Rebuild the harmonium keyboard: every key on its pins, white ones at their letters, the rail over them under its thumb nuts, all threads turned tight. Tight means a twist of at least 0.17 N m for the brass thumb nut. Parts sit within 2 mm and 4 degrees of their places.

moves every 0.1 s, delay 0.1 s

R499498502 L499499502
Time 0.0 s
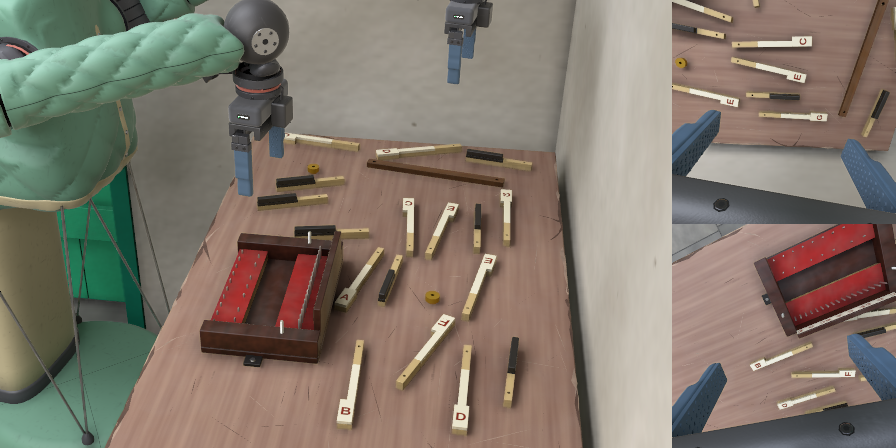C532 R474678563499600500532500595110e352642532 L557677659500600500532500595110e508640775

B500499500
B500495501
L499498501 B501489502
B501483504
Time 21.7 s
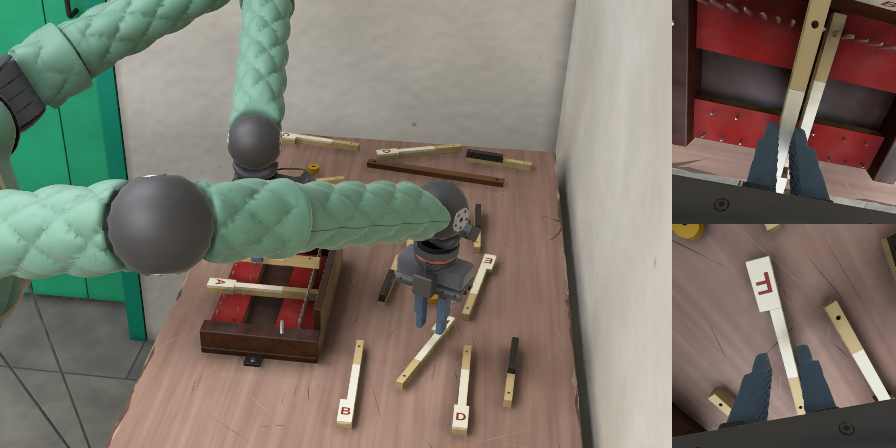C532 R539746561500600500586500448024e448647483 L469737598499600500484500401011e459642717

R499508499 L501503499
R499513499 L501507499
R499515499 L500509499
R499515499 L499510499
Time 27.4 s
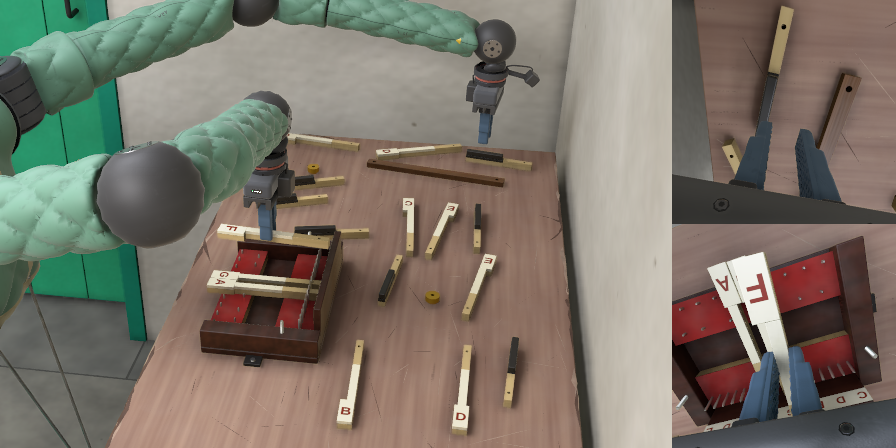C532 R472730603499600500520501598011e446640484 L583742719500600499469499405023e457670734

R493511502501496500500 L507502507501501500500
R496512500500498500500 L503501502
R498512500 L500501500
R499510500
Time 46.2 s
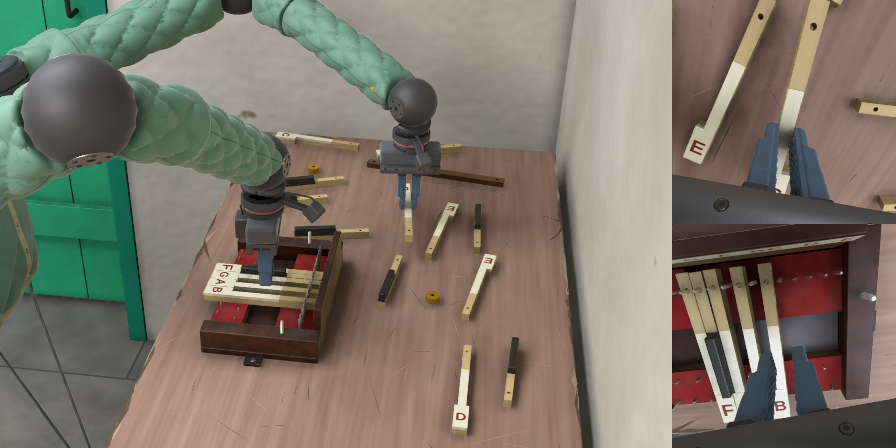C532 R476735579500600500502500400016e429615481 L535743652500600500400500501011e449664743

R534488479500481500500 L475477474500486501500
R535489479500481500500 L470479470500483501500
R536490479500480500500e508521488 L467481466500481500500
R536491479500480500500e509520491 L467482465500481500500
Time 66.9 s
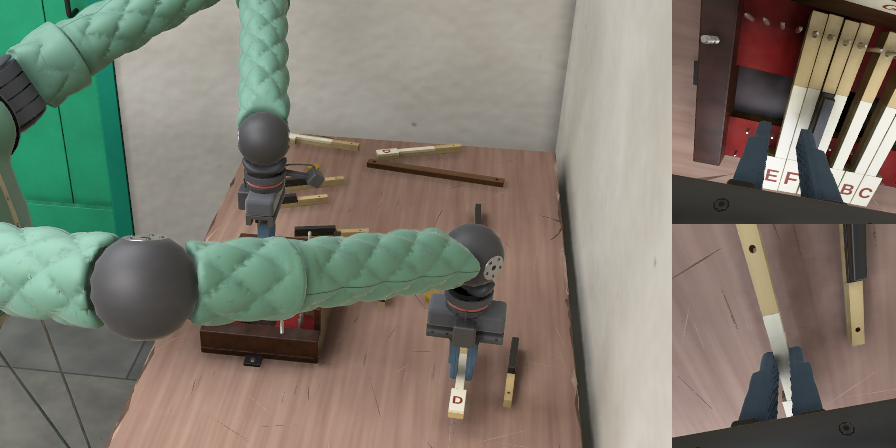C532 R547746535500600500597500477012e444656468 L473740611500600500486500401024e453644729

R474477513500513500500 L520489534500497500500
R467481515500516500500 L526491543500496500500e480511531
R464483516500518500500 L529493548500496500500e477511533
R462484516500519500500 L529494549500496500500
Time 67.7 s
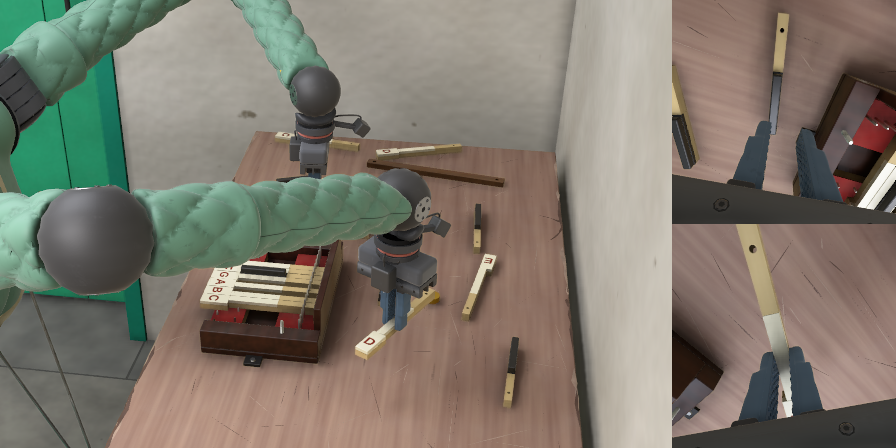C532 R520733549500600499575499433012e434638464 L495736647500600500496499400024e433653755

R462491516501519500500 L529502549501497500500e487512515
R463492515500519500500 L529501548500496499500e489511512
R462493516500520501500 L529502549500496499500e490514512
R462493517500520501500 L529503549500496500500e494523511
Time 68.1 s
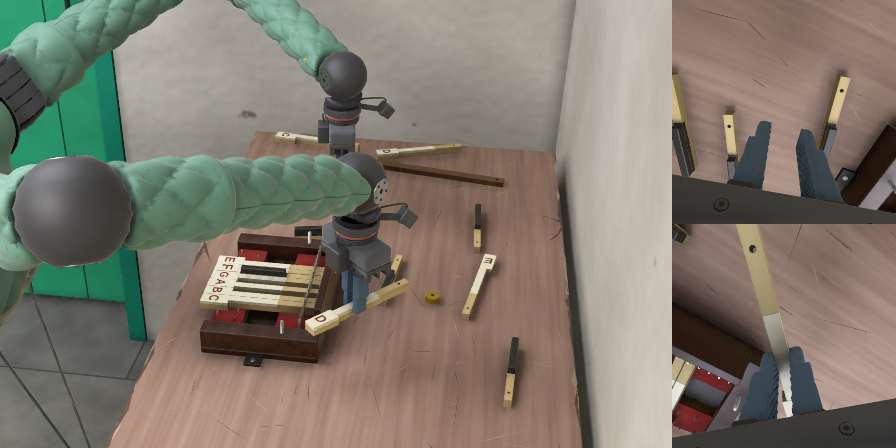C532 R504731556500600499553500415012e429630464 L508737668500600499501499400024e426658762

R462494517500519500500 L529504548501496500500e496523509
R462496517500519500500 L529505548501496499500e498516505
R462496516500519501500 L530503549501496499500e499510503
R463496516501519501500 L529502548500496499500e501506501
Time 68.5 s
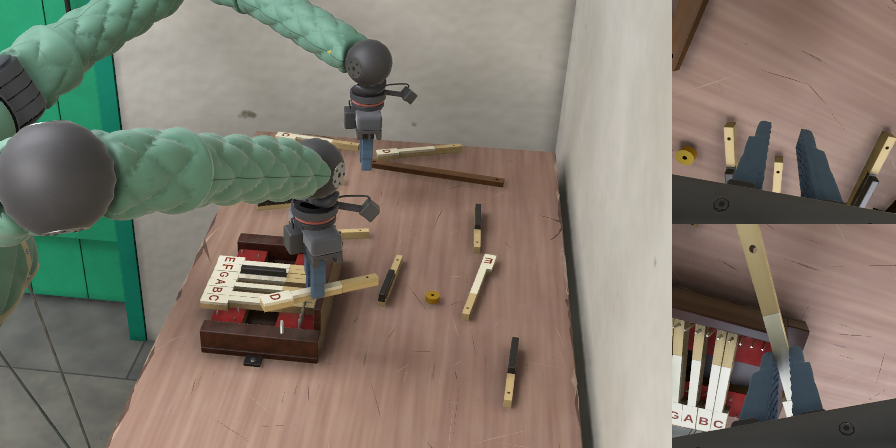C532 R490729563499600499529499404012e426622466 L520740688499600500507500400024e422666767

R462497516500519500500 L529503549500496500500e503504499
R461499517500520500500 L529504549501496500500
R465499515500518501500 L529504548501496499500
R469501513501516501500 L529504548501496499500
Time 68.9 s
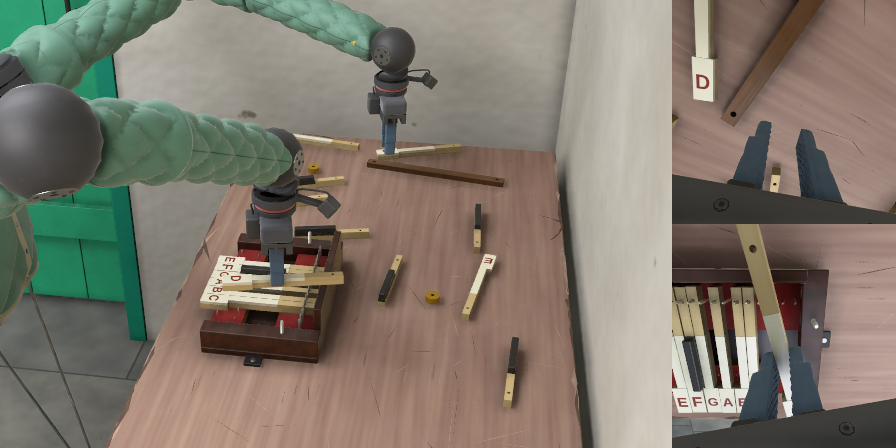C532 R475729570499600499501499400012e423614471 L533742709499600500513500401024e422668767

R475503510501512500500 L527503544501497499500
R480505508500509500500 L524503538501497500500e513502491
R486507505500507500500 L520503531e514500490
R491509503 L514503524500498499500
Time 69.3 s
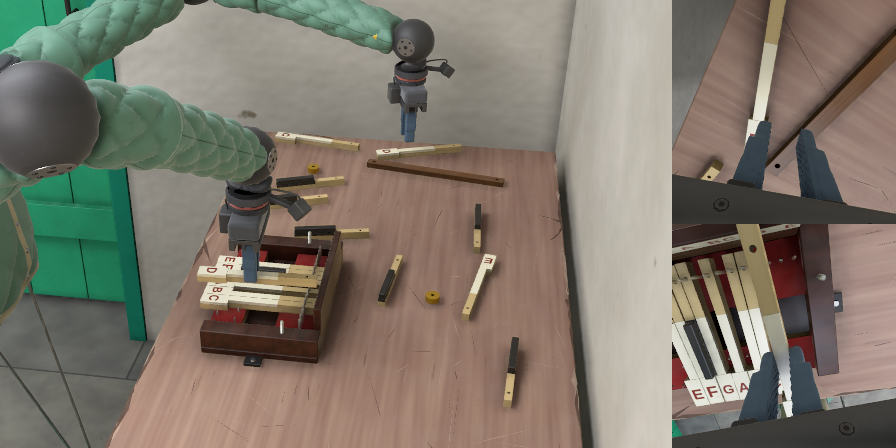C532 R466731574499600500487500401012e422611474 L543744726499600500517500401024e424669766

R496511500500502500500 L508503515
R497512500 L504502509
R498510499 L503501504
R499507499 L500501501
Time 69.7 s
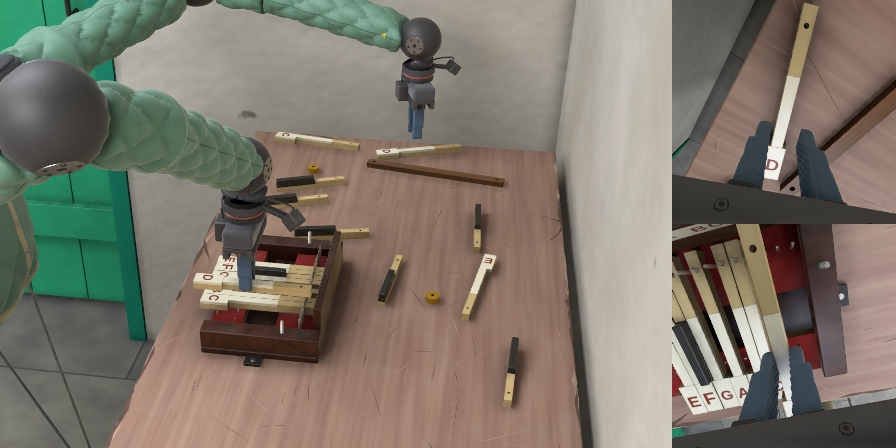C532 R465736574499600500485500401012e425612476 L546746731500600500518500402024e425670765

R499504499 L499500499
hold
hold
R499498499
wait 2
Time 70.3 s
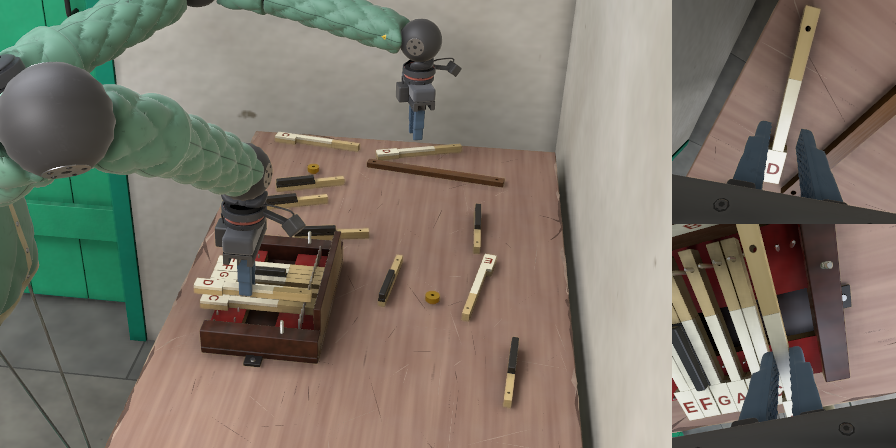C532 R466738574499600500485500401012e425613476 L546747731500600500518500402024e425670765

hold
L499497499
hold
hold
L498498499
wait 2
R499501499 L499502499
R499504499 L499507498500499500500
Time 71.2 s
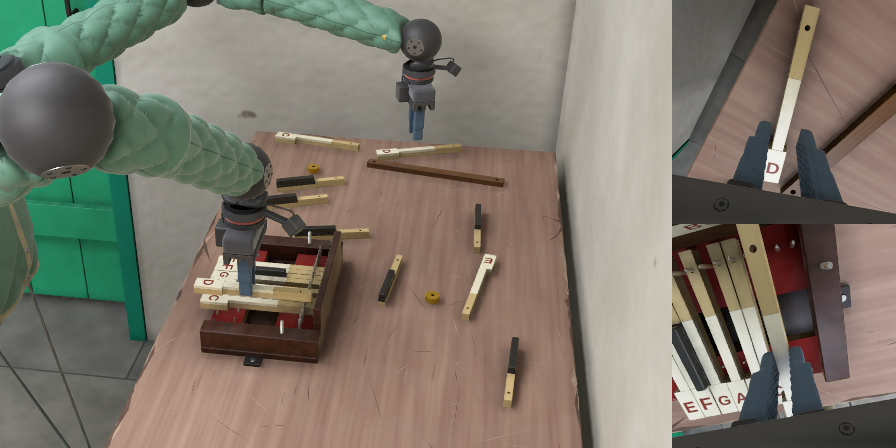C532 R466738574499600500485500401012e425613476 L546747731500600500518500402024e425670765

R500508499e509507506 L499512498
R500509499e509507506 L499514499
R499509499e509508506 L498514499
R498507499e509508504 L498512499
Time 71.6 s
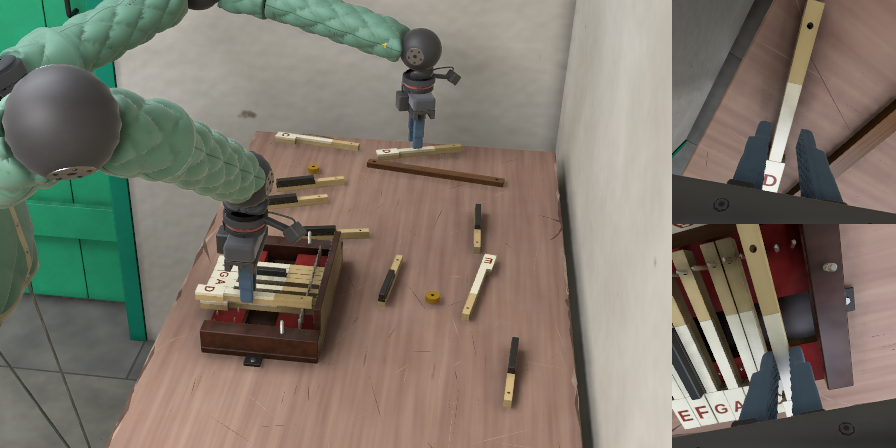C532 R466742574499600500485500401012e427614477 L546753730500600500519500402024e426672765

R499506499e509508504 L498508499
R499506499e509508504 L499505499
R499507499e509509505 L499502499
R499507500 L499500499501500500482
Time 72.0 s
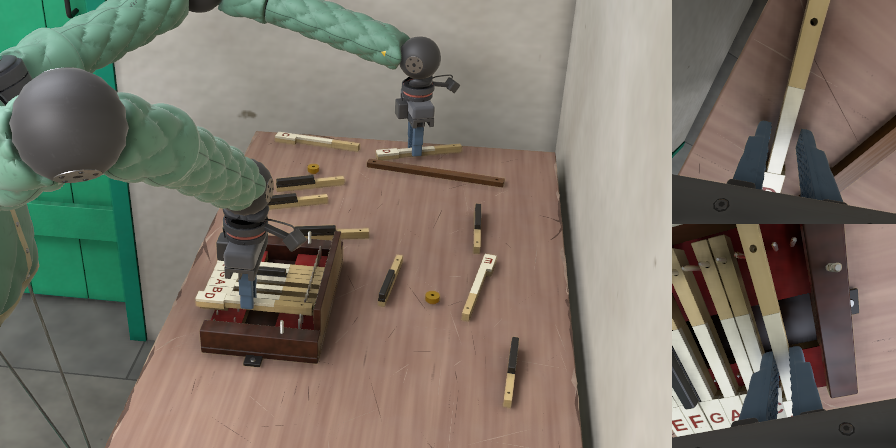C532 R466745574499600500485500401012e428616478 L546757730500600500519500402024e427673765

R499506500e510513501
R498505500e511517497
R498505499e511519494
R499505499501500499500e510518495
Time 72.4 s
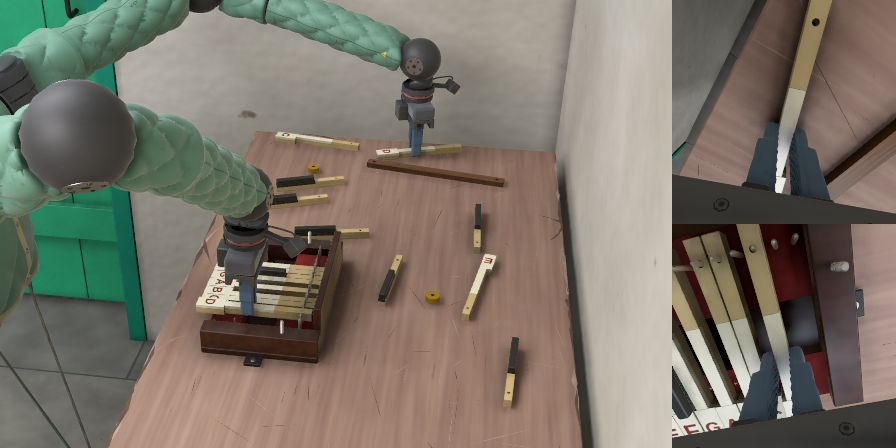C532 R466748574499600500485500401012e430619477 L546757730500600500519500402012e427673765

R499504499e508515497
R499502500e507510501
Re506507503
hold
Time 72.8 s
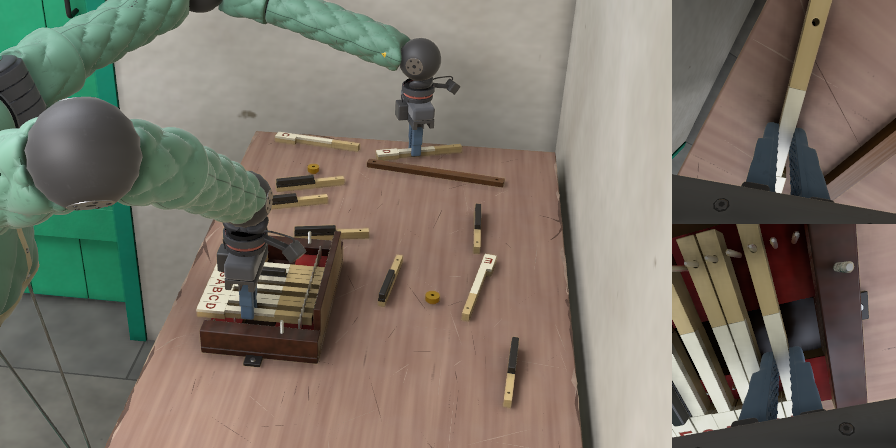C532 R466749574500600500485500401012e432622475 L546757730500600500519500402012e427673765

R499499499500500500500
hold
R499499499500500500510 L499496499
R499499499500500500505 L499491500
L499484500
L498479499
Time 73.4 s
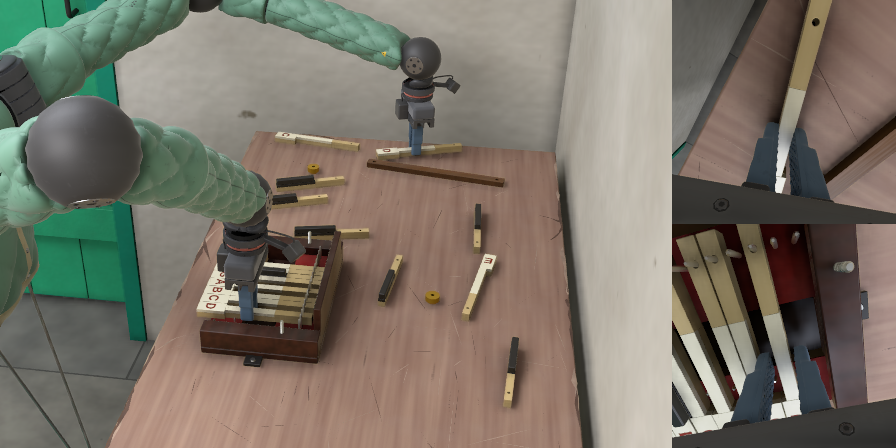C532 R466749574500600500485500401022e432622475 L546755730500600500519500402012e426672765

L498476498
L495476494e504493496
R499498500 L491478488500501500500e502492497
R499492500 L486481479500502500500
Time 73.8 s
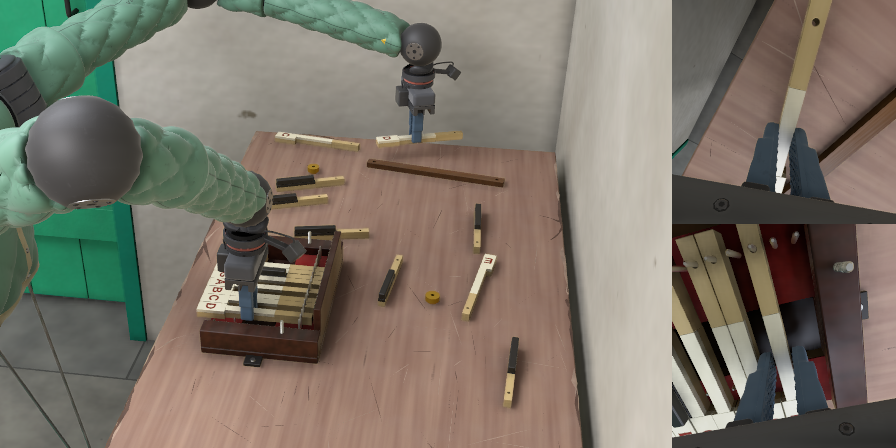C532 R466749574500600500485500401017e432622475 L545747729500600500519500402012e425669766

R499484500500501500508 L481483471
R503477500500503500500 L476486463500503501500
R509474502500505500500 L471487456499504501500
R516476505500508500500 L470488452499504500500e501494498
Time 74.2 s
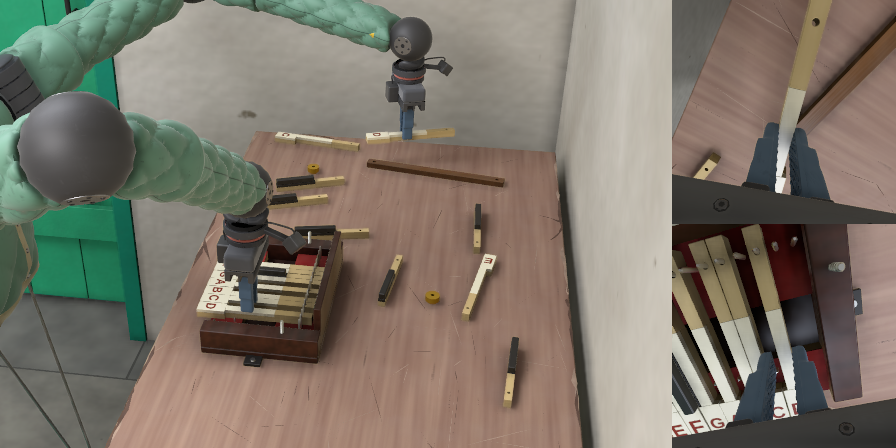C532 R467743574499600500482500402025e429619474 L537741716500600501515501401012e422668767

R523479508500512500500 L469489453500504500500
R530482510500516499500 L470490453500504501500
R536484511500519499500 L469491452500504501500
R538487512500520500500 L469491452499504501500e508492493
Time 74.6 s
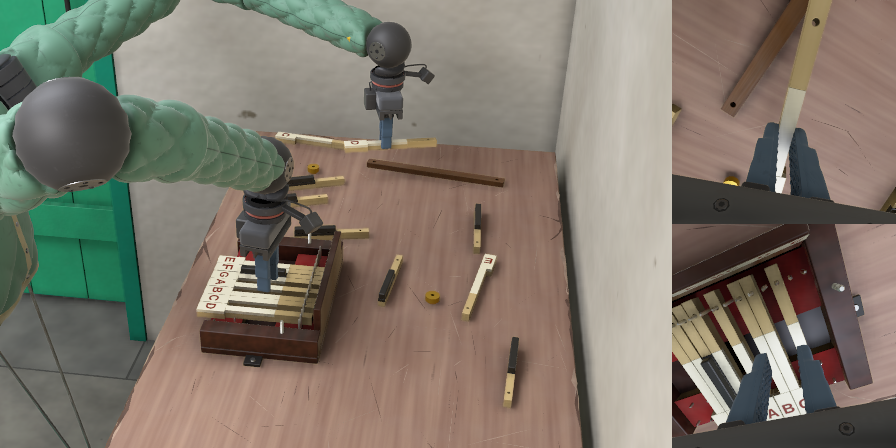C532 R477735578500600500464500407025e430617479 L525737697500600501509501400012e421666767

R539489513500520500500 L468491451499504500500
R538493512500520499500e517504528 L469491453500504500500
R539496513500520499500e518505530 L468491451500504501500
R538499512500520500500e519509530 L469492453500504501500
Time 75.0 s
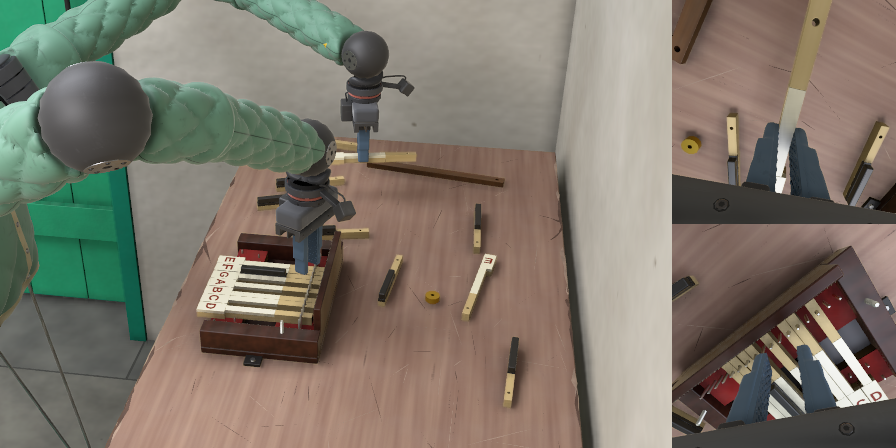C532 R494731583500600500439500421025e435616490 L513734678500600501504501400012e423662765

R538500512500520500500 L470493453499504501500
R539501513500521499500 L469493452499504500500
R539502513500520499500 L469493452500504500500e520489482
R539505512500520499500 L468493452500504500500e522486478
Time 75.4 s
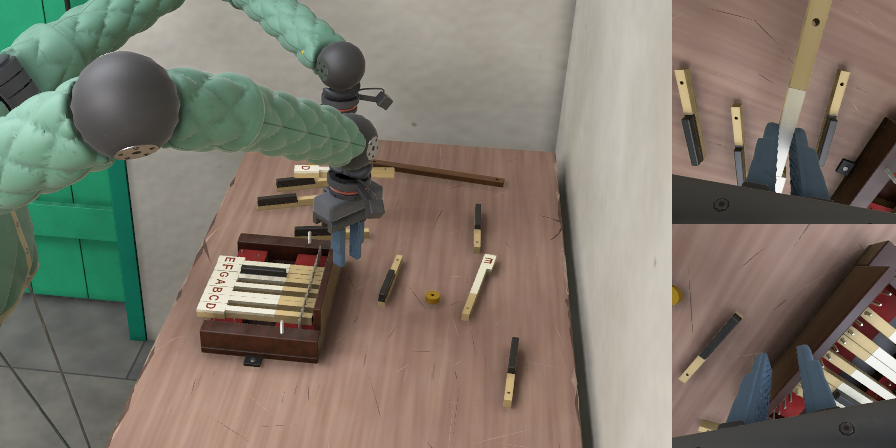C532 R510732589500600500419499442025e441619501 L500732659499600500498500400012e429658760

R538506511500520499500 L470493452500504501500e524487476
R538506512500520499500e522526529 L470494452500504501500e524489475
R538506513501520499500e524536522 L469495453500504500500e525489474
R538507512501520499500e524537523 L469496453499504500500e525489472
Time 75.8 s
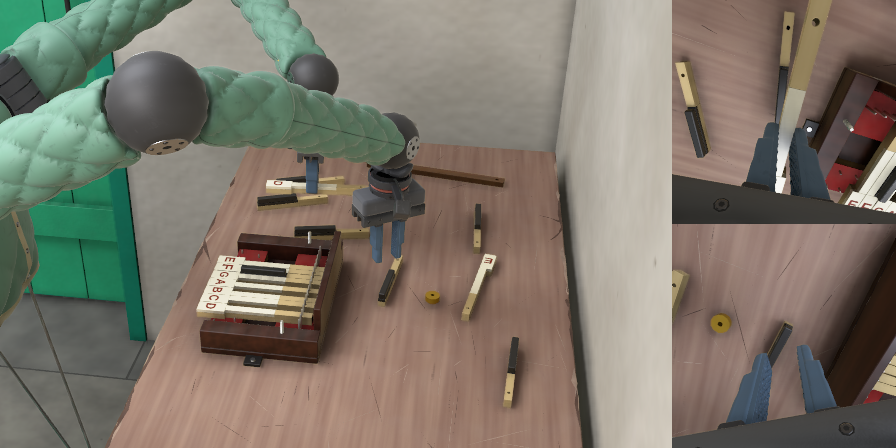C532 R527735594500600499406499467025e448627511 L488730639499600501492501400012e438652750

R538507512500520499500e521533530 L470497453499504500500e526489470
R538507513500520499500e520531536 L473499458500504501500e525492470
R537507513500520499500e519534537 L476500465500503500500e522495473
R538507513500520499500e521543532 L481502472499502500500e517497478
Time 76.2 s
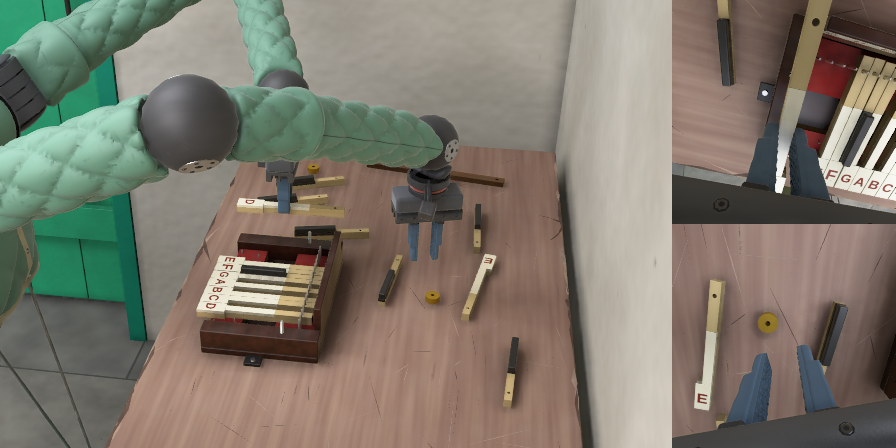C532 R543739599500600500400500495025e455637522 L477730622498600501487501401012e446647739

R538507512500520499500e520547531 L486504480499502500500
R534508509500518500500 L491507487
R528507509500515500500 L495510492
R521506507500511499500 L497511496
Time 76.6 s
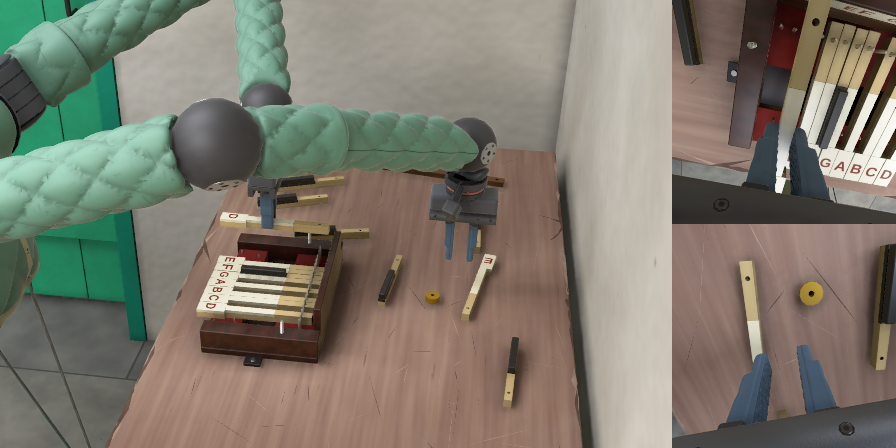C532 R558742604499600500402499522025e461650533 L472733614499600500484500401012e450646733

R515505505500508499500 L498510499
R508504502500505499500 L498508499
R504505501500503499500 L499505499
R501503499
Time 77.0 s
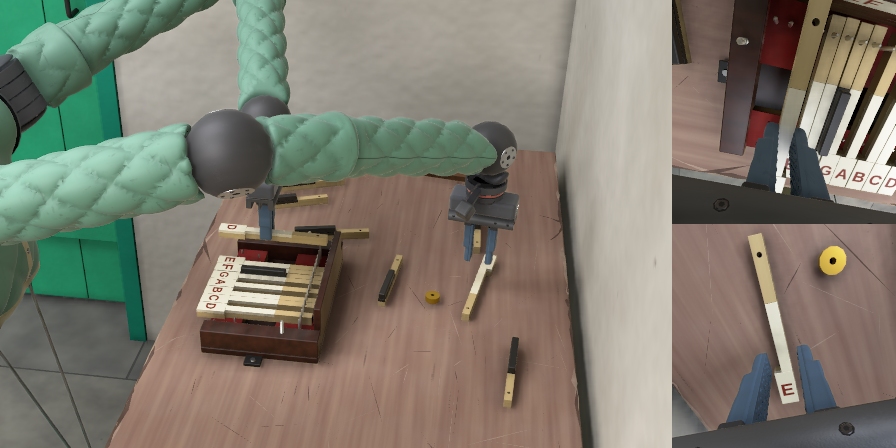C532 R564745606500600500405500532025e462655538 L472737614499600500484500401012e452648733

R500502499
hold
hold
hold
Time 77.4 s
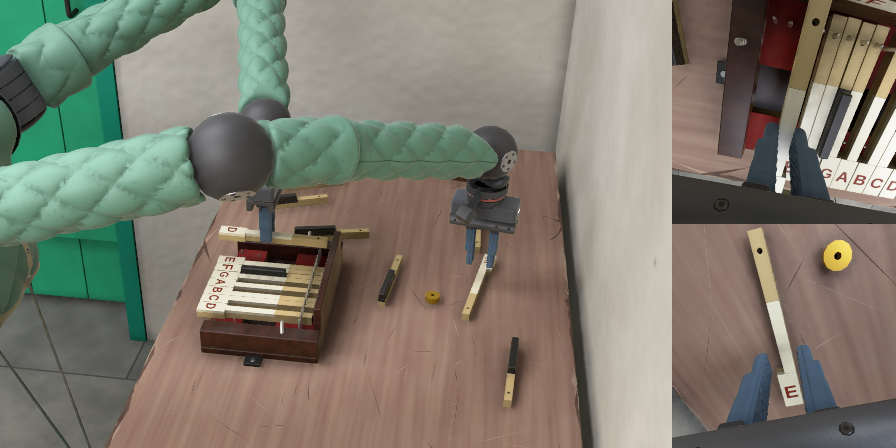C532 R565746607500600500406500533025e462656538 L472738614499600500484500401012e451648733

hold
hold
R498498498
hold
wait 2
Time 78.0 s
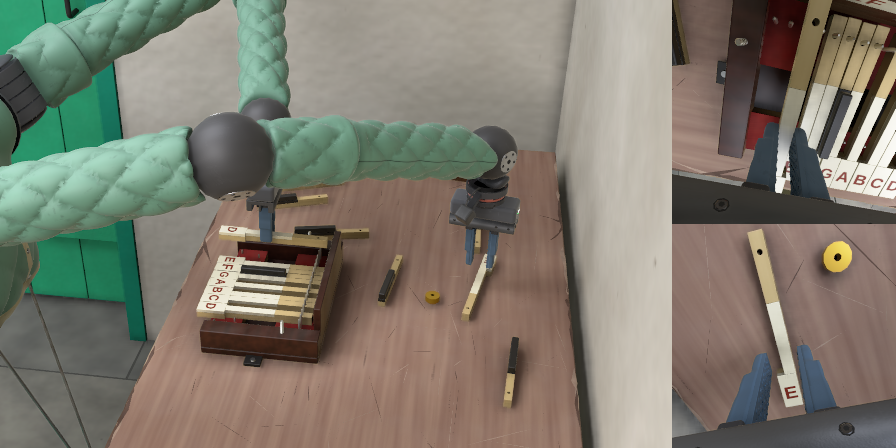C532 R565746606500600500406500533025e462656538 L472738614499600500484500401012e451648733

R499502499 L498501499
R499506499 L498503500
R499511499500501500500 L499507500
R499513498 L499509500
R499513498 L499509499
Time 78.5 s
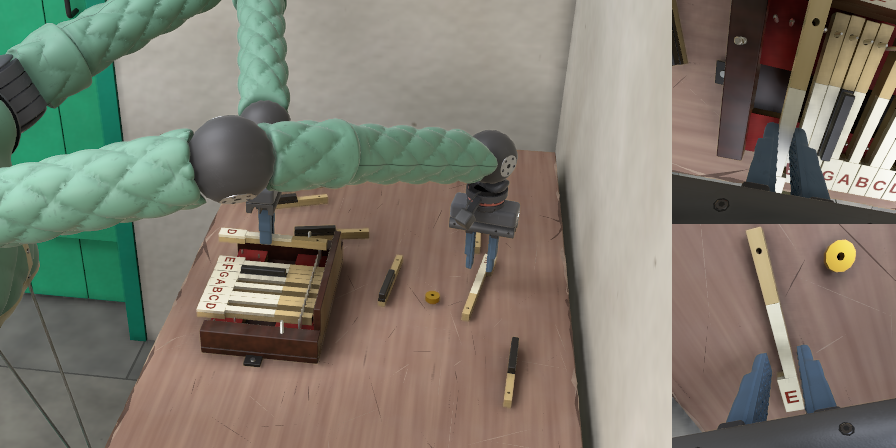C532 R565750606500600499406500533025e463658538 L472740614498600500484500401012e452650733

R499511498501500500500 L499508499
R498507499 L499507499
R498504499e504521505 L498506499
R498501500e505523505 L498506499
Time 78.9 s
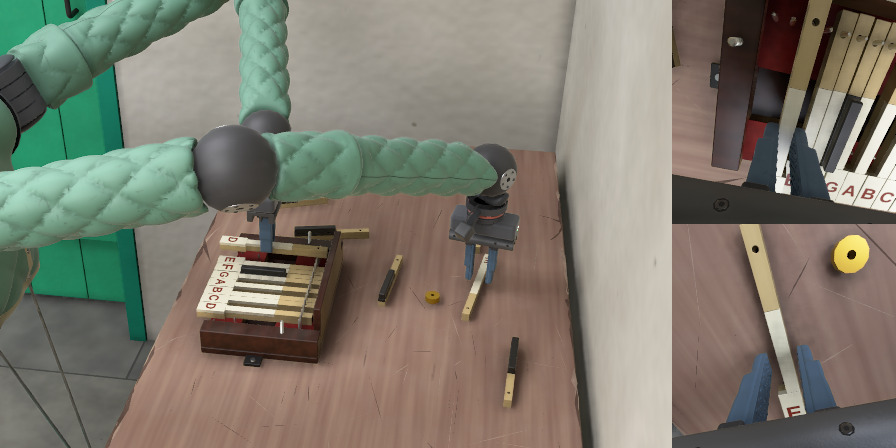C532 R565755606500600500406500534025e463661537 L472744614498600500485500401012e453652733

R499500499500500500482e504522505 L499506499
Re504520507 L499506499
R499499499 L499505499
L498505499500500499500
